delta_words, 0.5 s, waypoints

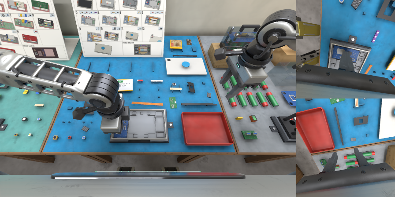R 275 367 273, -1 100 0, -5 0 100, 52. L -100 442 165, 0 100 0, 0 0 100, 0. Base. Head 0 58. Camera 473, 0 85 53, 100 0 0

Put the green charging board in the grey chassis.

R left 126 down 39 near 1 tipaway 0 L left 55 up 45 away 13 ccw 19 open 19 B500500500 E500499
